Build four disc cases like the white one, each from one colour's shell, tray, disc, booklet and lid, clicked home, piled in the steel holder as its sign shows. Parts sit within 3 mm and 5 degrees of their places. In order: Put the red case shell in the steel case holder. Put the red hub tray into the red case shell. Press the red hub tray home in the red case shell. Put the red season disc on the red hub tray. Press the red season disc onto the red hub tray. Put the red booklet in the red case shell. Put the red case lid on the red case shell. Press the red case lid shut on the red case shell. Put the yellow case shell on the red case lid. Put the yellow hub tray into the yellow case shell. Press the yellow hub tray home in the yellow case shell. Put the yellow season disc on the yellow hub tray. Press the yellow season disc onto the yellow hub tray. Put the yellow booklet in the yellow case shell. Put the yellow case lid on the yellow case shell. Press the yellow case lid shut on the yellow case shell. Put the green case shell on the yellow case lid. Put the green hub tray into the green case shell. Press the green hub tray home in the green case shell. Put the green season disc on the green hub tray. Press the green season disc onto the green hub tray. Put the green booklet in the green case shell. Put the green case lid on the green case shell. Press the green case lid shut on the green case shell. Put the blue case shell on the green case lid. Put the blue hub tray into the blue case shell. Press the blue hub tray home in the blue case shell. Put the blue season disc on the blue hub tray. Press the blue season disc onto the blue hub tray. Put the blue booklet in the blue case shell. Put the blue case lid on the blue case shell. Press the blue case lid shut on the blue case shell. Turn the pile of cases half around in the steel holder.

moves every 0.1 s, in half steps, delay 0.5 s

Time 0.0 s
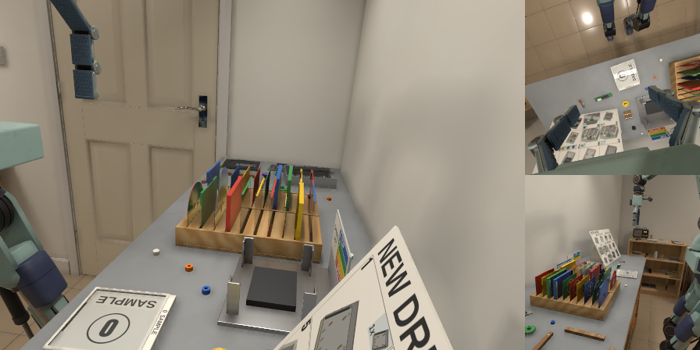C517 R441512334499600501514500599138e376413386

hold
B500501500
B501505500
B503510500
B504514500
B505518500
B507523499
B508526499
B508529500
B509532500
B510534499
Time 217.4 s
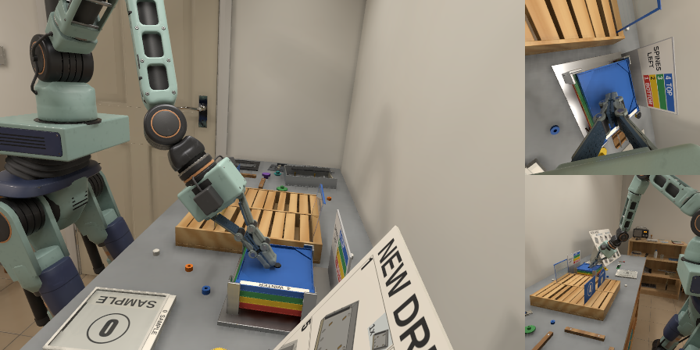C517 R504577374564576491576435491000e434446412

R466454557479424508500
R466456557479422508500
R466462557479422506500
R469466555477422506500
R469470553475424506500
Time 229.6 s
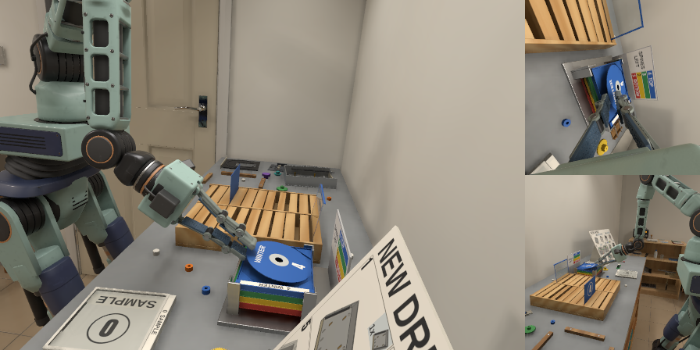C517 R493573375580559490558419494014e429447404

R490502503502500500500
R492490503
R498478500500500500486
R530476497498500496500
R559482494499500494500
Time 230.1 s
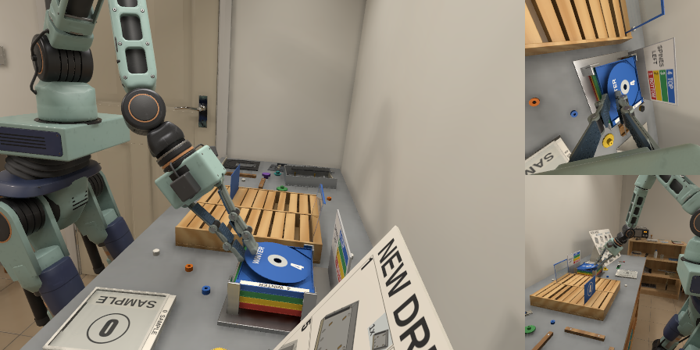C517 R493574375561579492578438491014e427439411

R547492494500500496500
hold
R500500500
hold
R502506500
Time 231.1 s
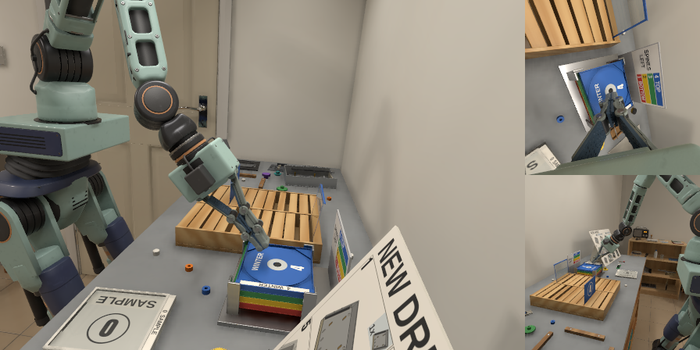C517 R500569374564577492576436491000e427439412

R502518498500502500500
hold
hold
R500510498
R498506500e494498495
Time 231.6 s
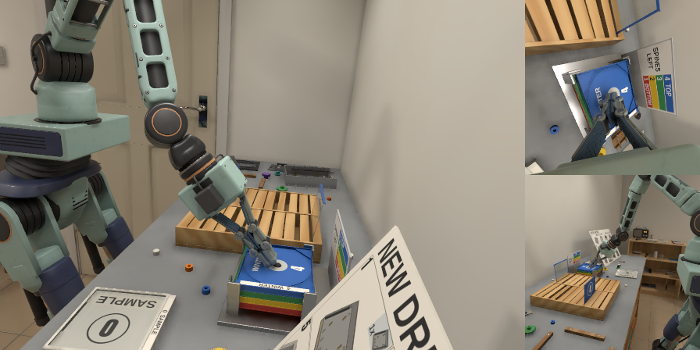C517 R504577374564576492576435491000e433445410

R494506499500500502500
R490506499
R488506501
hold
hold
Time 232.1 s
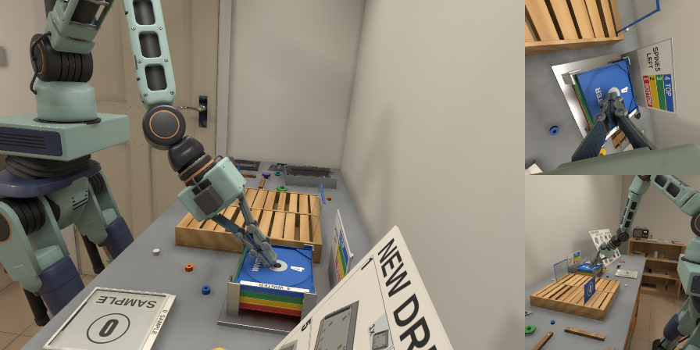C517 R504577374565576492575435491000e433446410

hold
R498492500
R500476502498496502517
R499456514488474501500
R493444529478450502500
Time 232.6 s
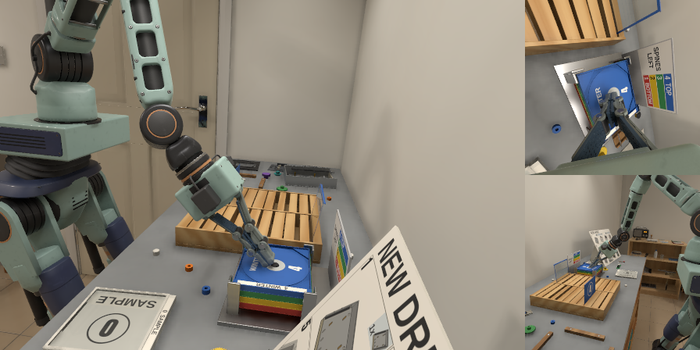C517 R503577374565576492575435491000e432445410

R487438547474436503500
R484436565471430505500
R481440576471428505500
R480446584473426505500
R477456590473424507500
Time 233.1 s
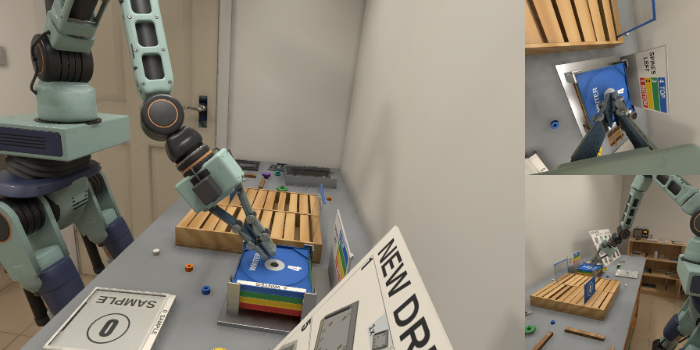C517 R503572376565576494576435500007e429441411

R477464594473424509500
R477478596475424510500
R476490598477424510500
R478500598477424510500
R480504603477424508500
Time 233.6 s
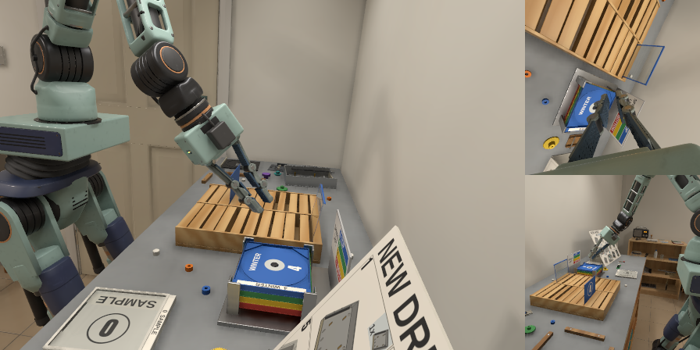C517 R499556393559580515558446561017e421429421

R480504601475424508500
R478502598475424508500
R481500597477424506500
R481500593478426504500
R482502587478426502500
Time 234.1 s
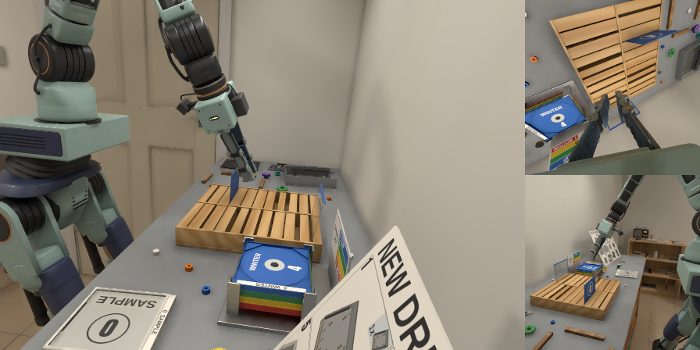C517 R492550419535589529503468595017e419423434

R482504585476424502500
R485508575476426502500
R488512563476428500500
R492514543480440500500
R496512524484454500500
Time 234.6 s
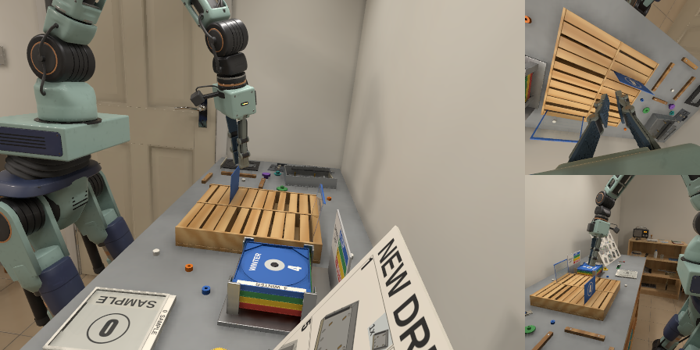C517 R487551445511597524439487578017e420420447

R499508508492474501500
hold
R500500500500500500500
hold
hold
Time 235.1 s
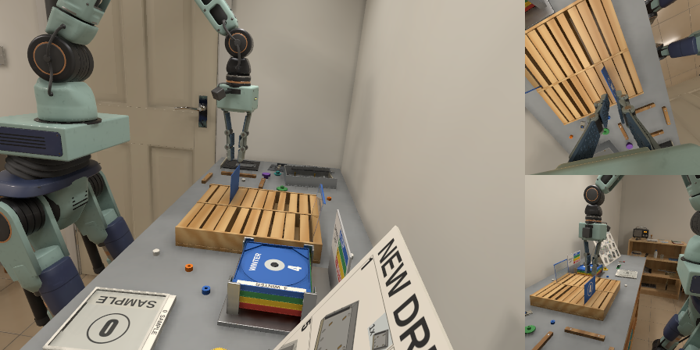C517 R483553463500600506404498528017e421421458

R498516496
R499530494
R500536496
R500532498
R500520500
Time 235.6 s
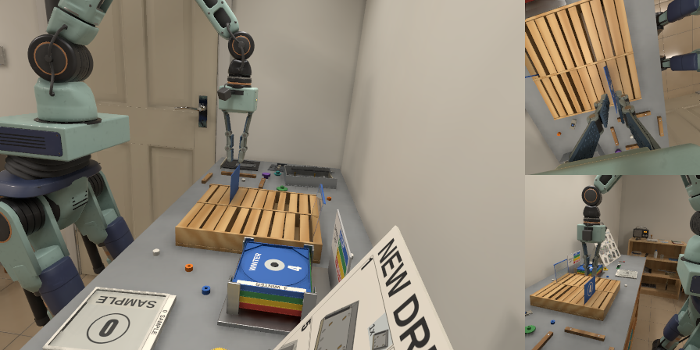C517 R483554465499600500401499513017e422421460

R500508500500500500483
hold
hold
hold
hold
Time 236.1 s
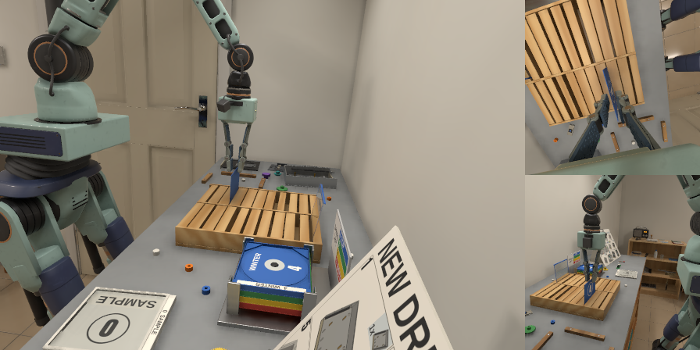C517 R483561464499600500401499513017e426424460

hold
hold
hold
R500468500
R500430500e453472506
R500394500
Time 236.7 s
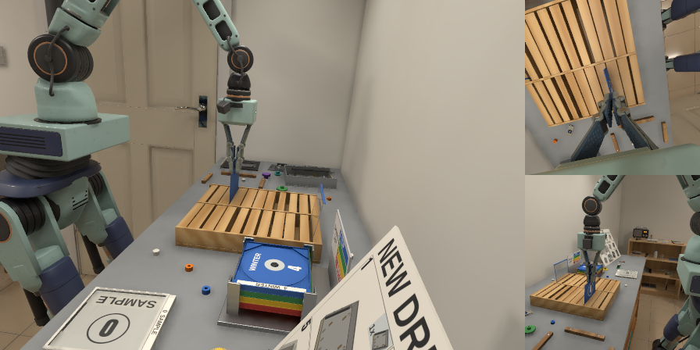C517 R483562464499600500401499513004e427424460

R500378500500502500500
R500380496504508500500
R499392494512520501500
R498422482524542500500
R497450466536562497500
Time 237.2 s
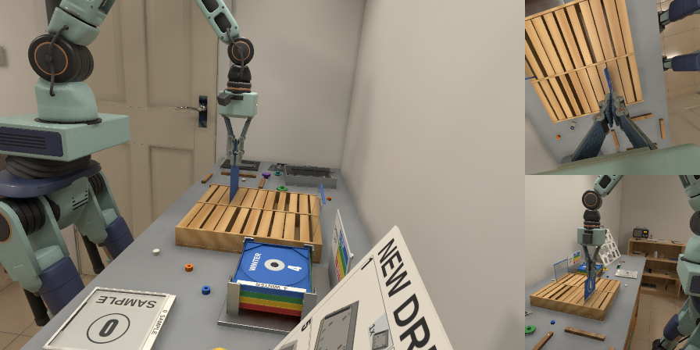C517 R483557464499600500401499513000e422421460

R497470447544570498500
R498478438546572498500
R499492432544572498500
R499502426544572500500
R504512422544570500500
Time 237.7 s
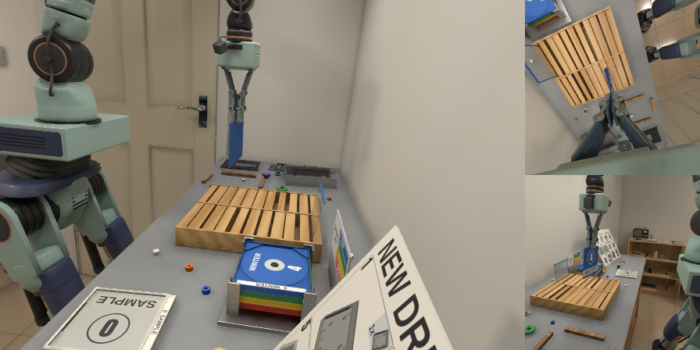C517 R483526462501600510404498529000e405413457

R506520418542570498500
R506524416542570498500
R508524412545570496500
R511524411547570494500
R513526409547570494500
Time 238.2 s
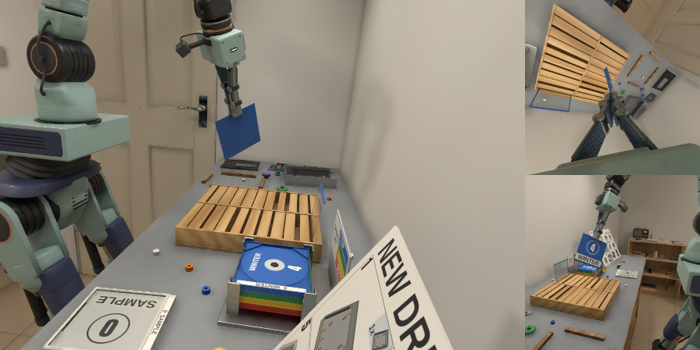C517 R482521448519589541438479576000e400412448

R515526407547568492500
R517526405547570488500
R516530401546570486500e535544433
R516538399544568484500
R518556399542566484500
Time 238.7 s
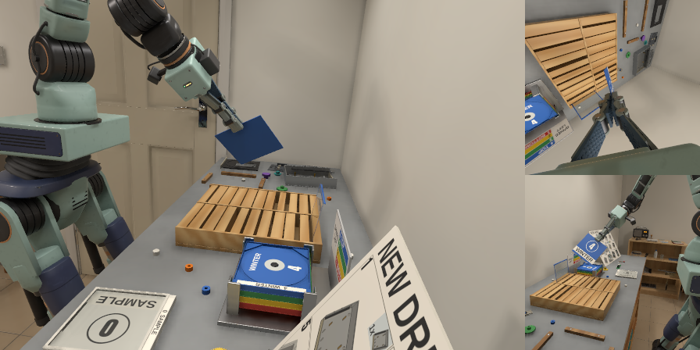C517 R484527422557565550498440580000e407417435

R515578403538564486500
R513598423529554489500
R511610445521544494500
R509602467514532497500
R507582487508520501500
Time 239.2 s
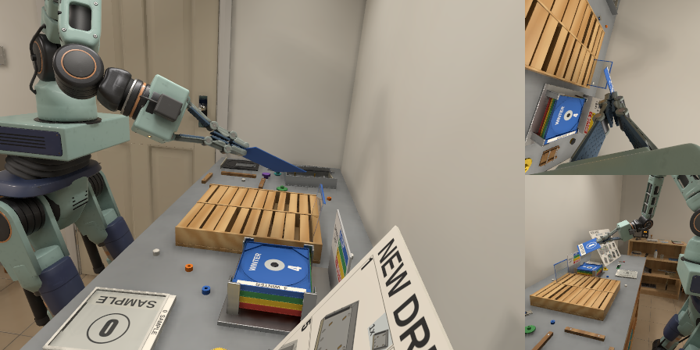C517 R488535396588540525529412537000e416429416

R506546499
R502514502
R502500502
hold
hold
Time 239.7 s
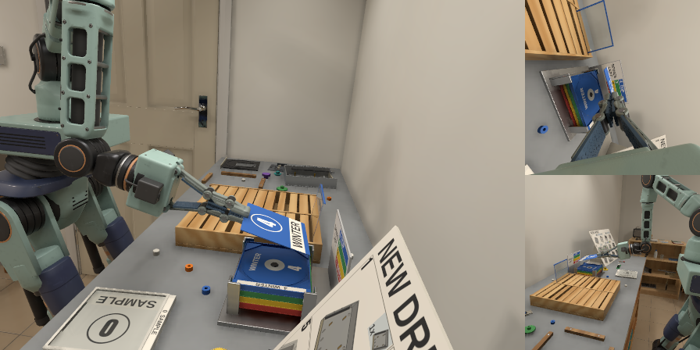C517 R491561376595529490529404499000e427454397

hold
R498512502501500492500
R498522502499500486500
R498528500499500488500
R498524500499500492500
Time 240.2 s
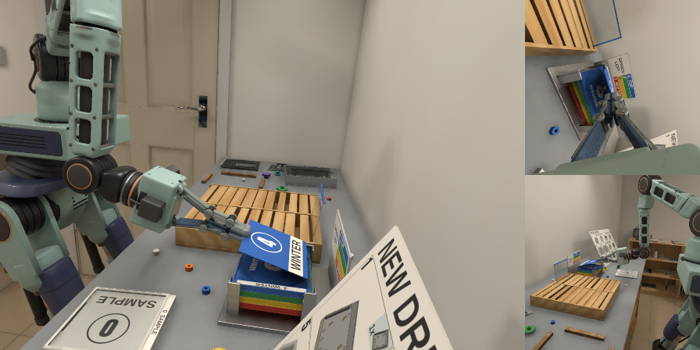C517 R491567376595530487530405497000e430459395

R502518500
R504514498500500500510
R504508498500500500508
hold
hold
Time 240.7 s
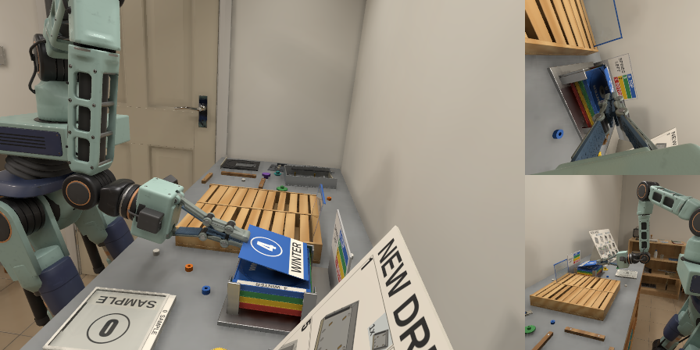C517 R491571376596523487523403497000e430467391

R498500500502500504500
R498498500502500516500
R498496500503500530500
R500494498504500541500
R502496498506500547500
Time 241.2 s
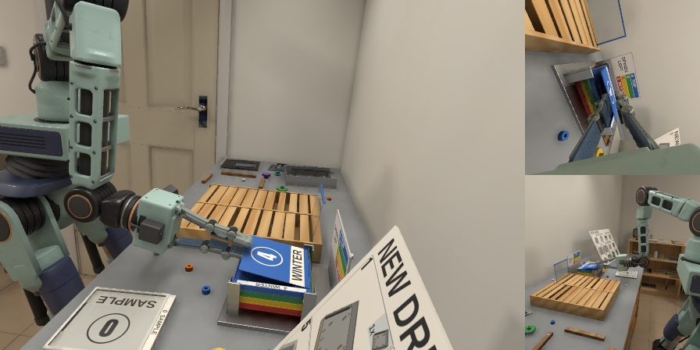C517 R492574376597521487521402498014e431472389

R504498498505500549500
R506498501505500549500
R506500499506500545500
R504502500504500539500
R498506500502500522500
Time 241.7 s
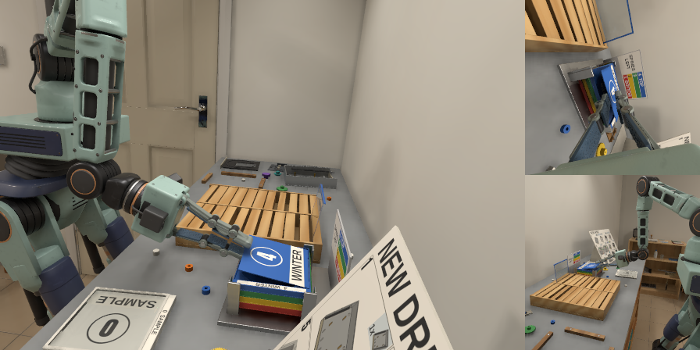C517 R492573376591540488540408496014e431458397

R494506501501500508500
R488508501
R488504501
R490490501
R500478500
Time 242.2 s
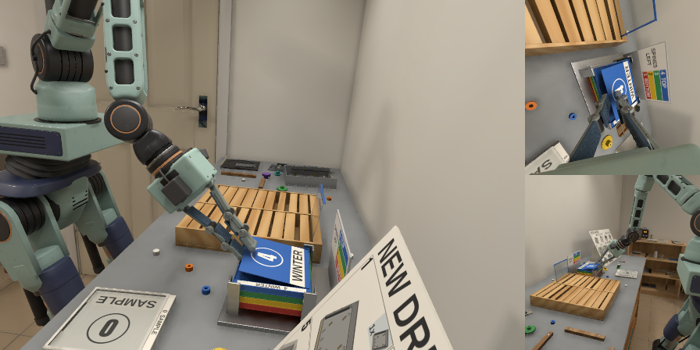C517 R493573376567574492573433491014e430441412

R530476497
R559482494e502500502
R547490494
R516496498
hold
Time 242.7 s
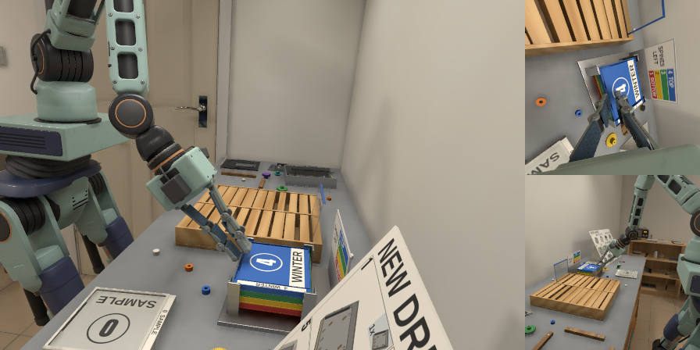C517 R490573376564576492576435491014e429439413

hold
R501488506500488502506
R505472515498472504500
R511456531495452506500
R515452550493436507500
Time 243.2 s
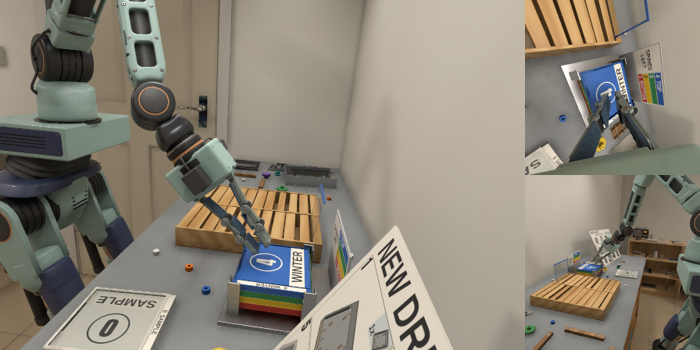C517 R499569375564577492576436491014e428438413

R518454562489426511500
R520462564485420513500
R524468561481418514500
R525476555479420512500
R527480551475420510500
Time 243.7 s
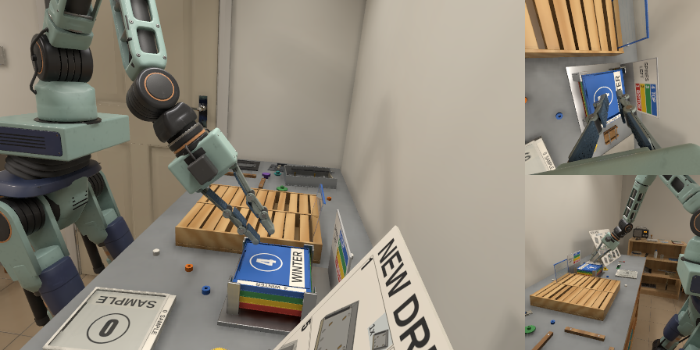C517 R500564378563578504578437508020e425436413

R528484547473420507500
R532486543472422503500e539520536
R536490542472420501500
R540494542472420499500
R543494538474422498500
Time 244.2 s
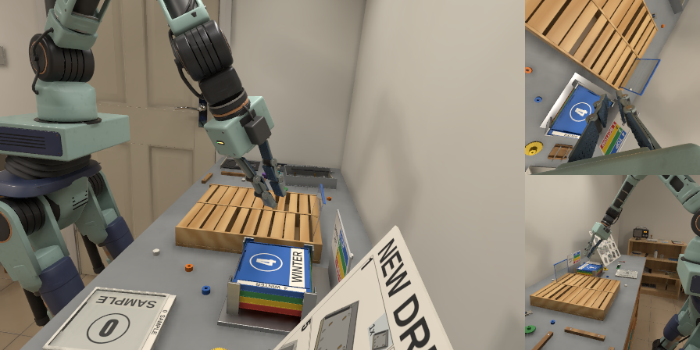C517 R507554395539587530555451568020e431436421

R545496536474420496500
R547498533476420496500
R551500529478422496500
R553502529480420496500
R550504527482418496500
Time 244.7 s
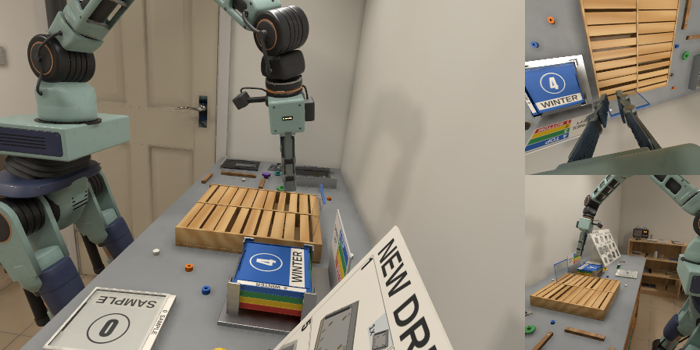C517 R516550406513596526490475596020e441442430

R544506522484420496500
R533510515488432499500
R519510508490446501500
R508506503494470499500
R502502500498490500500
